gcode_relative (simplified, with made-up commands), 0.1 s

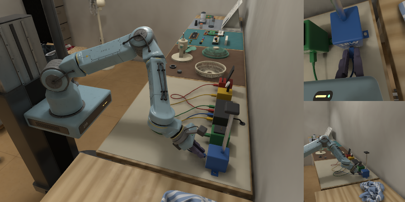R 710 -110 42, 76 -1 -65, 0 -100 1, 13. Base. Camera 718 -631 608, -28 78 -56, 95 32 -2

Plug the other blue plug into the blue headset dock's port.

G91 G1 X2.1 Y0.2 Z0.1 A0.0 B0.0 C0.0 S0.0
